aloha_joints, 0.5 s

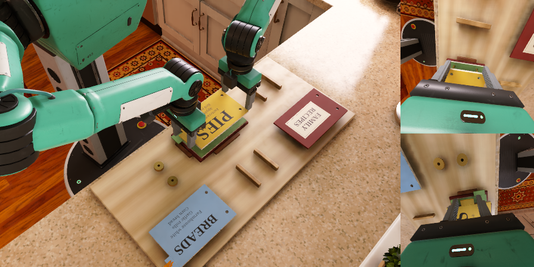R joints 108 27 -116 118 -84 69 4, 470 -82 988, 1 -2 -100, -99 15 -1, 44. L joints 102 34 -110 115 -87 75 161, 500 114 987, 0 2 -100, 99 -14 0, 78. Torso joints 673. Base. Camera 830 -474 1751, -36 46 -82, 79 62 0
[1.782, 0.588, -1.916, 2.010, -1.516, 1.308, 2.812, 0.71, 1.886, 0.478, -2.021, 2.060, -1.466, 1.202, 0.077, 0.40, 0.673, 0.000, 0.000, 0.000]

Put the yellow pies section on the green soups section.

[1.752, 0.582, -1.926, 2.009, -1.550, 1.276, 2.827, 0.71, 1.853, 0.471, -2.033, 2.051, -1.504, 1.170, 0.093, 0.40, 0.673, 0.000, 0.000, 0.000]
